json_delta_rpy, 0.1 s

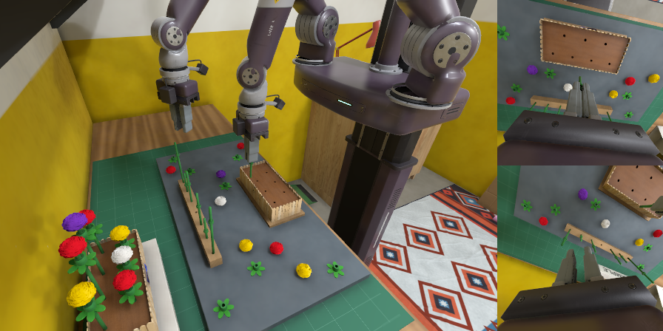R 525 -123 258, 0 -1 -100, -60 80 -1, 18. L 377 -6 186, 0 0 -100, 2 100 0, 5. Base. Camera 643 526 564, -36 -74 -57, -90 44 0

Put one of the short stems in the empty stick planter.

{"right": {"position": {"x": 5.2, "y": 4.0, "z": -19.2}, "rotation": {"roll": 0.0, "pitch": -0.1, "yaw": 4.0}}, "left": {"position": {"x": -21.8, "y": 1.4, "z": -6.4}, "grip": 0.00}}
